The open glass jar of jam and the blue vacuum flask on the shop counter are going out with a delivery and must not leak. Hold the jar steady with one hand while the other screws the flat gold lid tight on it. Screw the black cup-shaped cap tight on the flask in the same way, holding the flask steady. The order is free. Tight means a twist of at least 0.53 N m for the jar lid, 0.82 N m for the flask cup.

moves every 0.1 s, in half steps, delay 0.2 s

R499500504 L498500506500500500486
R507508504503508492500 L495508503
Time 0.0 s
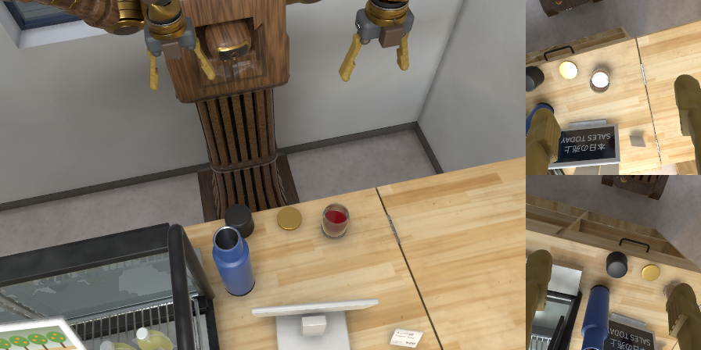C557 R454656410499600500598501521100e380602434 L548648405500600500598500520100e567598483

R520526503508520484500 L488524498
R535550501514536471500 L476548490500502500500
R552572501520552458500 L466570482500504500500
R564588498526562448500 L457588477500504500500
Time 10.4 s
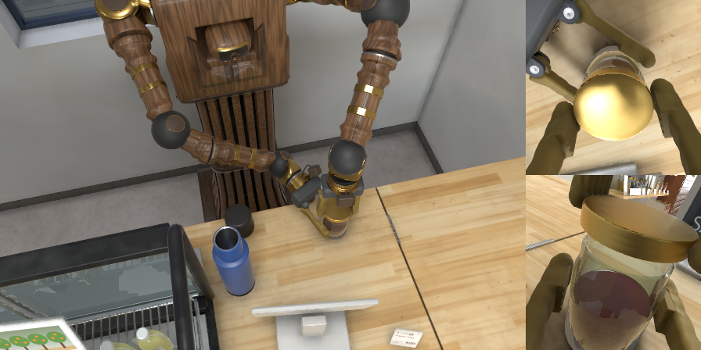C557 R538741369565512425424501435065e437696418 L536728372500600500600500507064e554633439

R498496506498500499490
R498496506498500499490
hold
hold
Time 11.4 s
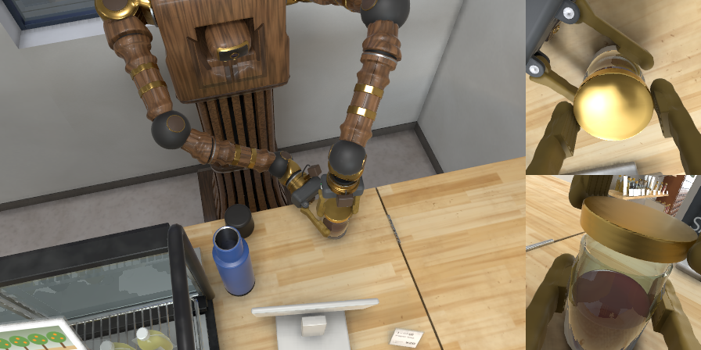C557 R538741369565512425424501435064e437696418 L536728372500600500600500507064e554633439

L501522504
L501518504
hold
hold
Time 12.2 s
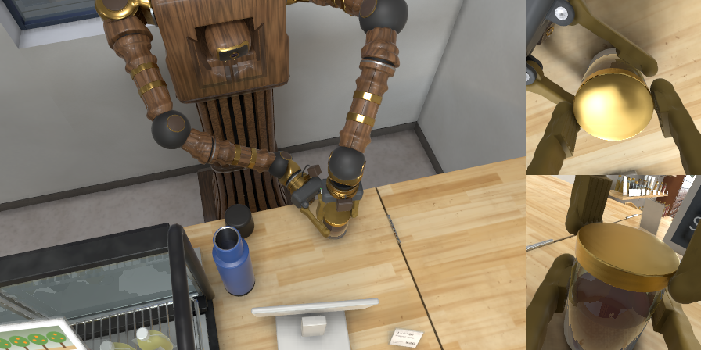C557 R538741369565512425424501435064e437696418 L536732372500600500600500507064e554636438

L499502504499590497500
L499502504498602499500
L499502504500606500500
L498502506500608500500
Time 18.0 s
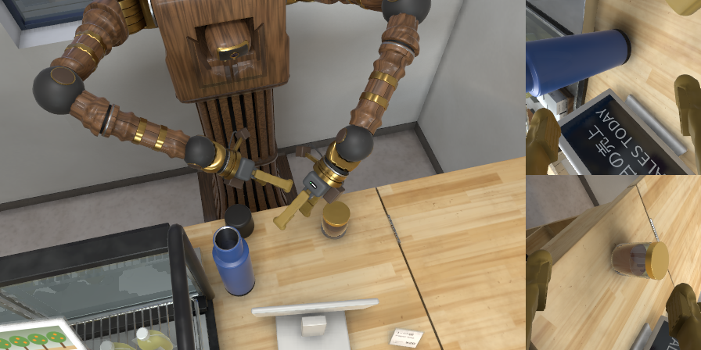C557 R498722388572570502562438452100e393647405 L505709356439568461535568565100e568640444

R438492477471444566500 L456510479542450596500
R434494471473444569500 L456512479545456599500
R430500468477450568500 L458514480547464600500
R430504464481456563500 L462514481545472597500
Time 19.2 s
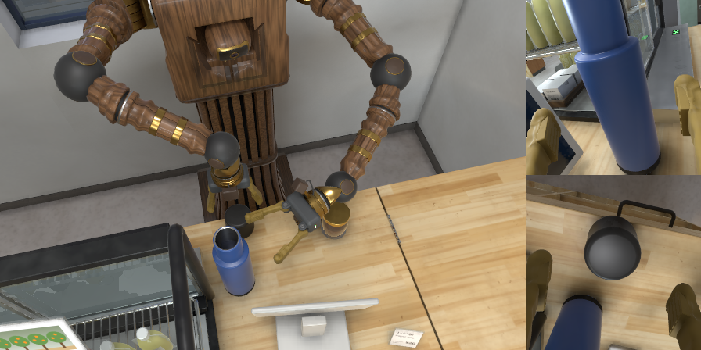C557 R475723375501600500599499516100e409638406 L491713347417506445445500584100e568684445

R499516504 L482500496
R499536504 L466502487
R499562504 L446504473e410516453
R499578504 L432504465502500501500e393516449
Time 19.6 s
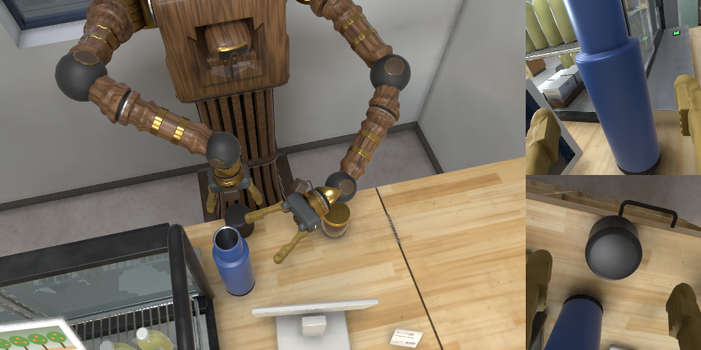C557 R475724375500600500599500516100e409640406 L490713346417506445445500583100e566684444

R499584504 L424504462
R498582506 L425502466500502500500
R498568506 L432500475500502500500
R499552504 L446498486
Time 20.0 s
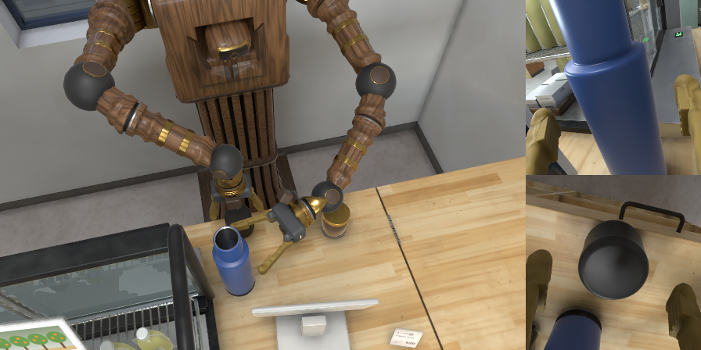C557 R475737375500600500599500516100e412647404 L479714340416506446445500584100e554686438

R501532504 L465498497
hold
hold
hold
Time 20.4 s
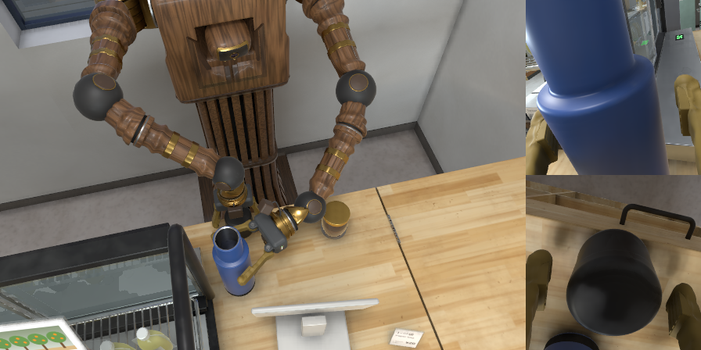C557 R475745375500600500599500516100e413651404 L471714336416506446446500584100e546686435

L492496516499502502500
hold
hold
hold
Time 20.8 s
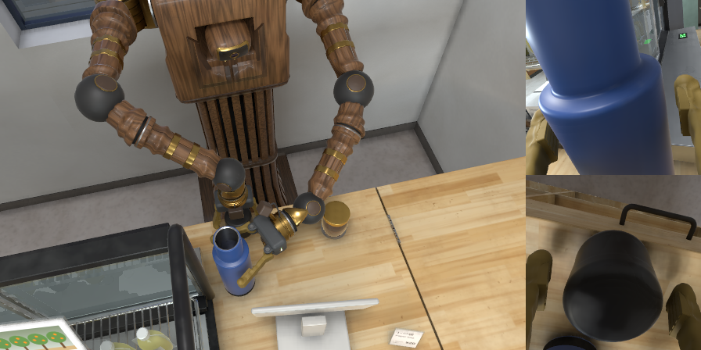C557 R475745375500600500599500516100e413651404 L472714335416506446446500584100e545686435

R499496504500500500460 L490494518502502501460
R499496504500500500460 L490494518502502501460
R499498504500500500460 L490494516500502500460
R499498504499500502460 L492496516499502502460
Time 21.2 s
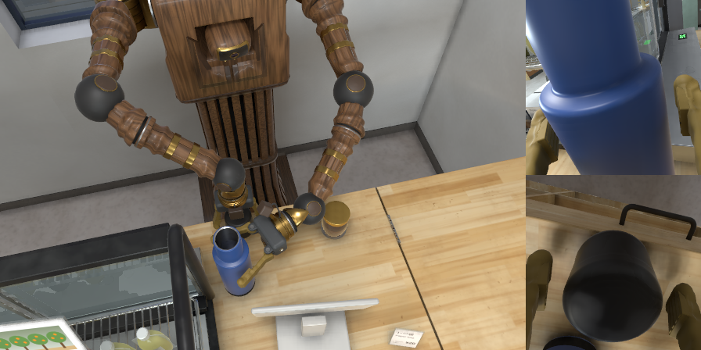C557 R475745375500600500599500516088e413651404 L472714335416506446446500584086e546686435

R498494506497500501490 L492496516499502502490
R499478504498500499490 L490496518499502502490
R497456503500500500490e510494501 L490496518500502500490
R496422501500498500500
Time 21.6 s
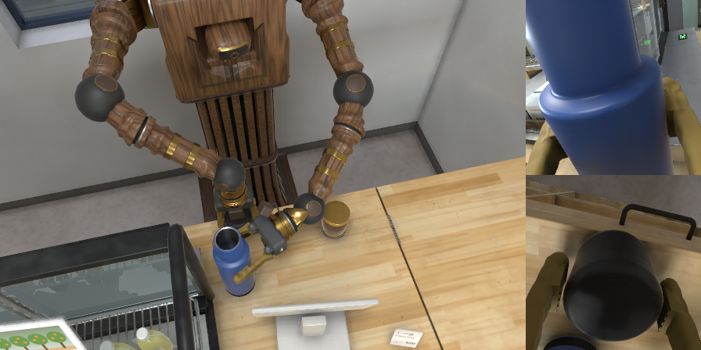C557 R475745375500600500599500516076e413651404 L472714335416506446446499584074e545686435

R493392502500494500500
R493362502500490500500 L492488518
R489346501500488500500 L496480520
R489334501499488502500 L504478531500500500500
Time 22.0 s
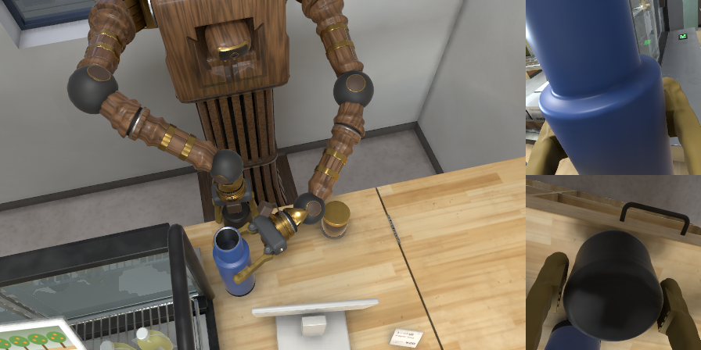C557 R475733375500600500598500518076e410642405 L472714335416506446446500584074e546685435

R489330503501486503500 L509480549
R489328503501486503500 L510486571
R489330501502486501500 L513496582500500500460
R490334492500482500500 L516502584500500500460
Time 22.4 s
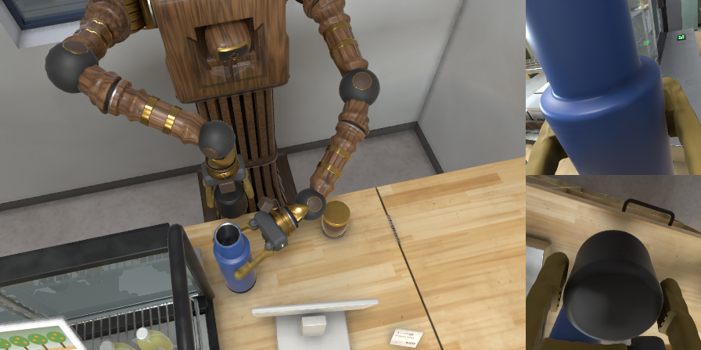C557 R473707374500600500597500525076e405629409 L473712339416506446445500584076e553685437

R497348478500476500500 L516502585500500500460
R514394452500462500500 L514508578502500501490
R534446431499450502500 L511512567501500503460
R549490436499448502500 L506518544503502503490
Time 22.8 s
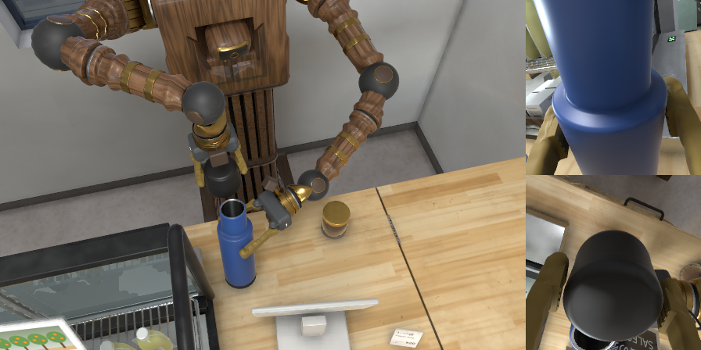C557 R472681372500600500593500536076e406622413 L475711351417506445445501584078e565688445

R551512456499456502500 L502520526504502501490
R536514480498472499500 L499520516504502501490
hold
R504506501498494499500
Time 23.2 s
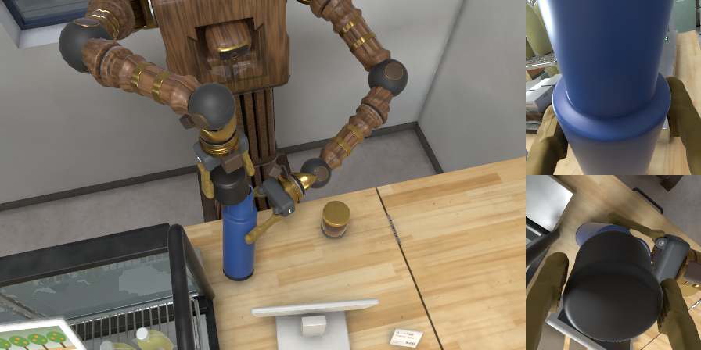C557 R479678362499600501581500558076e419627411 L477712357417505445445502584080e568690448

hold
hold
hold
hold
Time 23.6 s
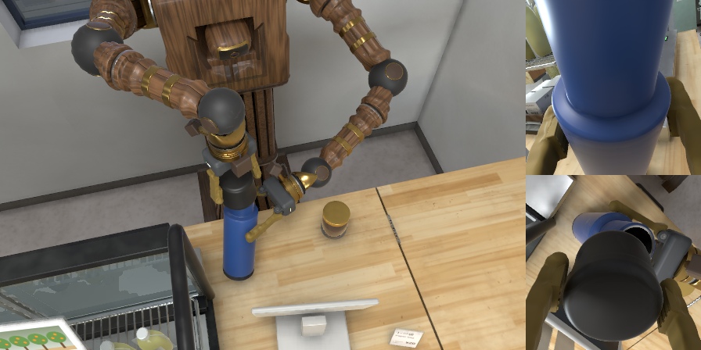C557 R481679361500600500579500562076e420628411 L477713357417504445445504584079e568691449

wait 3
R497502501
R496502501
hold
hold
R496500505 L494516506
